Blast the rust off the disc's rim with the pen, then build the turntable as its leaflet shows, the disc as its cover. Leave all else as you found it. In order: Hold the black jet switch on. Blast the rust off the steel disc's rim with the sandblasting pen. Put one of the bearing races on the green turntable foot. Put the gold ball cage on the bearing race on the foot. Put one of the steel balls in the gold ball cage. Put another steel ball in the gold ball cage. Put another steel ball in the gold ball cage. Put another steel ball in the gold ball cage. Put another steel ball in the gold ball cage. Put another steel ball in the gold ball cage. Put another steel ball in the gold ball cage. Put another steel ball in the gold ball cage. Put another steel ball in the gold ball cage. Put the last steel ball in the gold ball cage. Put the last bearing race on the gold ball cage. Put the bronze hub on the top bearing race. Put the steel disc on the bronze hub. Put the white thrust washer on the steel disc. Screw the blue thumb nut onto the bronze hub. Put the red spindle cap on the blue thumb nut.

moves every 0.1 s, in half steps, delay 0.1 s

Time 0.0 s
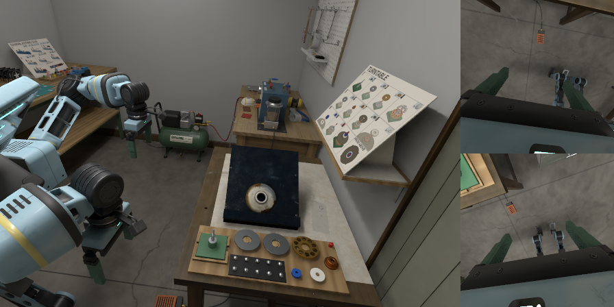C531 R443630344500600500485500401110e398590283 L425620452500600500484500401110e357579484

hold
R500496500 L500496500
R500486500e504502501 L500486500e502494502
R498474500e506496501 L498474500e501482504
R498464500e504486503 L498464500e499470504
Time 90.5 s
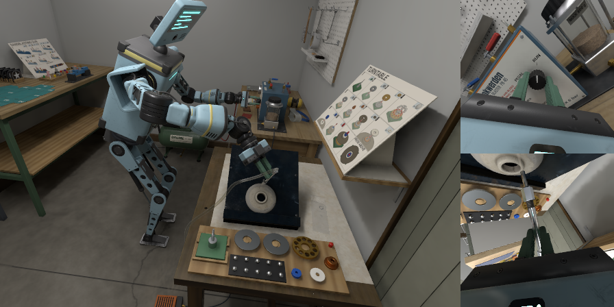C531 R549630438559564451577473558012e444575447 L563638679600499491496587450032e432644696

R470508493
R471510490
R472516484
R474518477
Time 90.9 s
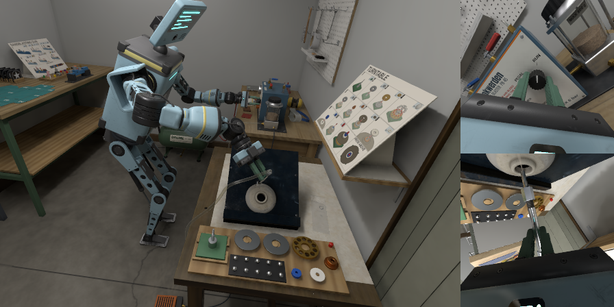C531 R543631436560564451577473558012e438576444 L563638679600499491496587450032e432644696

R481522474
R487524470
R495522468
R501520469
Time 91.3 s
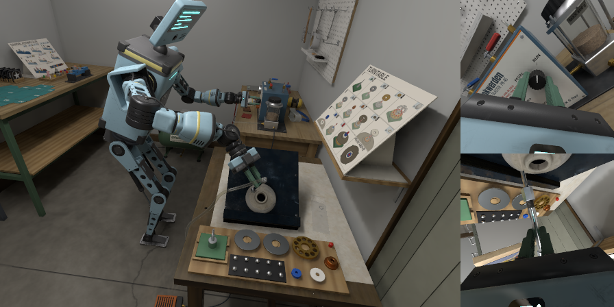C531 R539636430559564451577473558012e434578442 L563638679600499491496587450032e432644696

R507520470
R511522471
R519522469
R527522469
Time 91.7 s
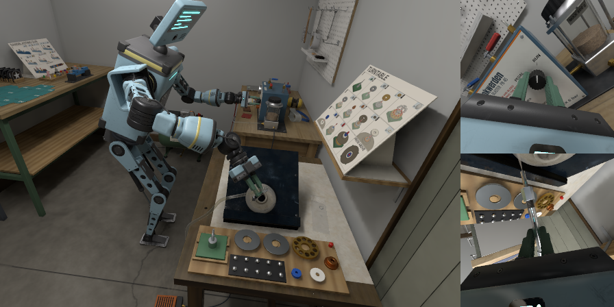C531 R540640424559564451577473558012e435580442 L563638679600499491496587450032e432644696

R541518476e546500522
R553512481
R556498495
R551490506
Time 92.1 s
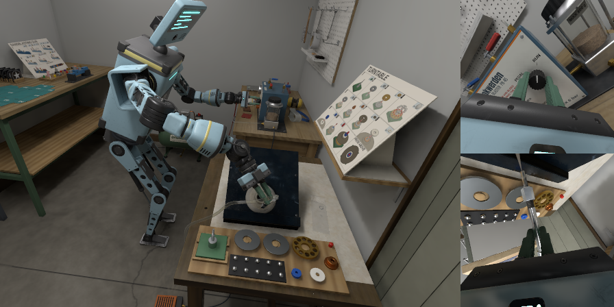C531 R550644418559564451577473558012e444581447 L563638679600499491496587450032e432644696

R546488512
R538490512
R534484521
R530476530
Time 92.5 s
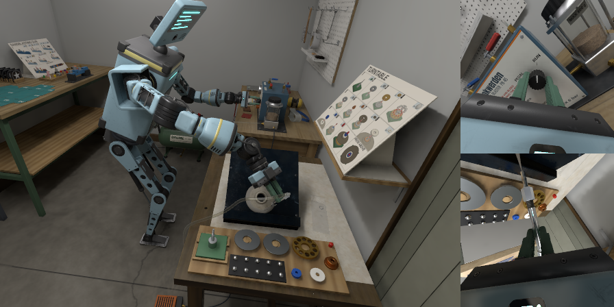C531 R559642421559564451577473558012e453581453 L563638679600499491496587450032e432644696

R527474537
R521476534 L500502498490500500500
R511486522 L500502498454500505500
L500502498416500508500
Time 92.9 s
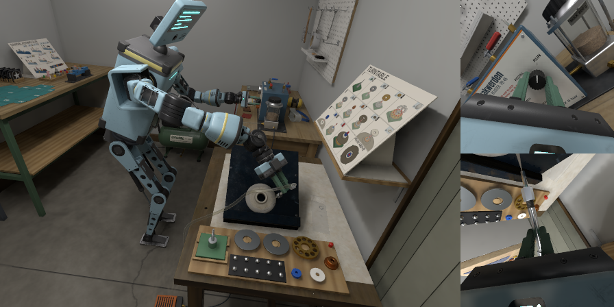C531 R564637428559564451577473558012e457580456 L563638679600499492496584446032e432644696

L500502498396500511500
R500500500 L500502498391500510500
L500502500391500510500
L500502500391500510500
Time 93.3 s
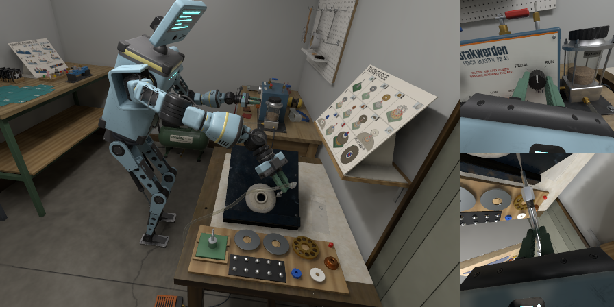C531 R564637428559564451577473558012e458579456 L563638679600500491492525404032e432647692

L500502500391500510500
L500502500399500510500
L500502500435500505500
L500502500474500502500
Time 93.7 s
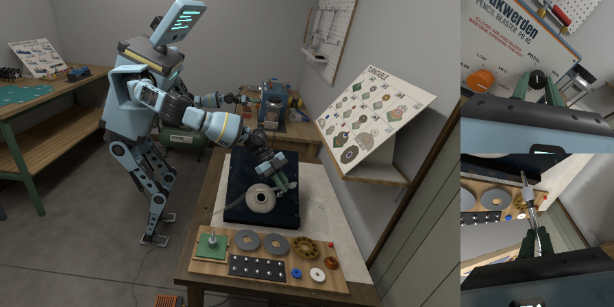C531 R564637428559564451577473558012e458579456 L563638679600499491492454412032e432651685

hold
hold
R502486491
R505472486502502500500
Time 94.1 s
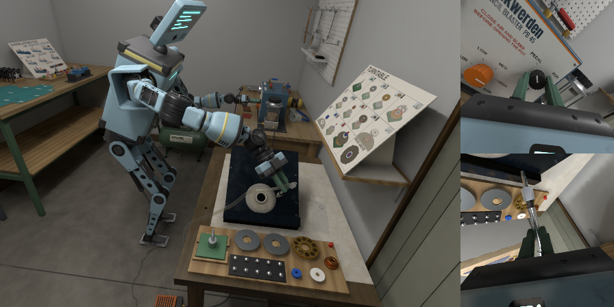C531 R564637428559564451577473558012e458579456 L563638679600499492492450414032e432652684

R505466495510508500500e508482506
R502474510520516499500
R500484525526520498500
R498492533528524495500
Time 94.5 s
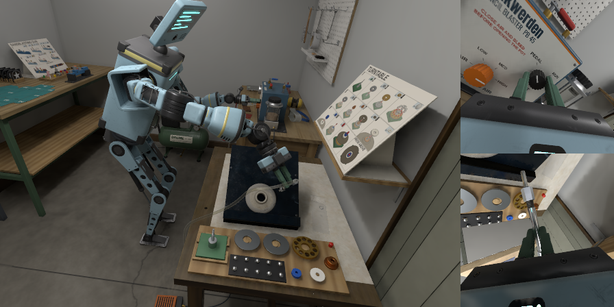C531 R565631428556568453581467548012e459576457 L563638679600499492492450414032e432652684

R497496540528524495500
R497498540528524497500
R497498540528524497500
R497498538528524497500
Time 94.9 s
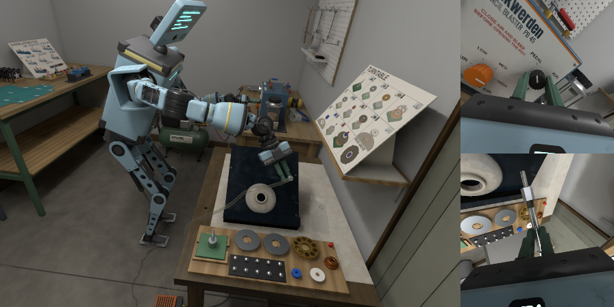C531 R564630436550576459587456524012e460576459 L563638679600499492492450414032e432652684

R497496538526522498500
R498496533524520498500
R500498527518514498500
R500500516512510499500
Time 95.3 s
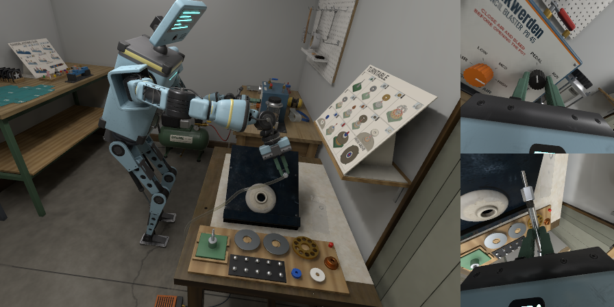C531 R563629443545583467588452502012e462575460 L563638679600499492492450414032e432652684

hold
hold
hold
R500498500
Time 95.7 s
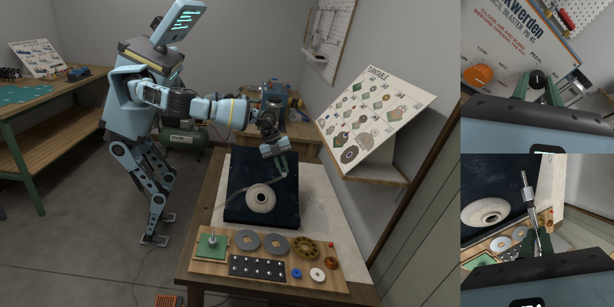C531 R563629445545584469588452497012e462575461 L563638679600499492492449414032e432652684

hold
hold
hold
hold
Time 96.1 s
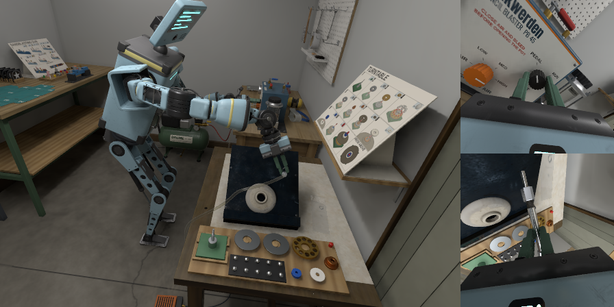C531 R563629445545584469588452497012e462575461 L563638679600499492492449414032e432652684

R499496513502504500500 L500502502500500502514
R494490528504510499500e500486502
R490480552508520498500e501476506
R484474572512528499500e502474510
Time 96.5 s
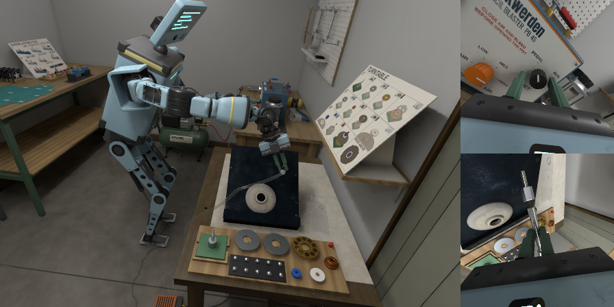C531 R563628449543584468587452491012e462574461 L563638679600500492493449414046e432652684

R481472585514532499500e510476514
R480472587515534501500e513476520 L498500500
R480468589515534501500e516478523 L486498501
R480470589515534501500e519480526 L467500502
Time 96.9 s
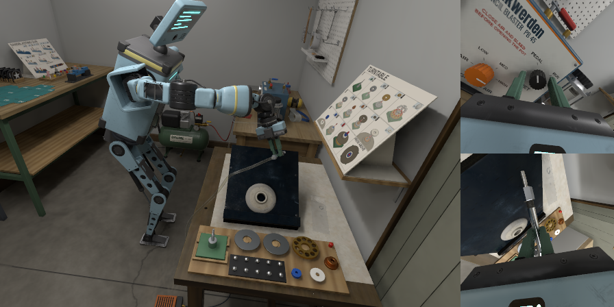C531 R558622467536587467581453465012e464569464 L563638679600500492493450414046e432652684

R481470591516534498500e519478528 L438498500502502501500
R481468591516534498500e520474532 L419494499505504505503
R479468591515534501500 L427490489512510514500
R481470591515534501500 L445488476515514521500e466484537
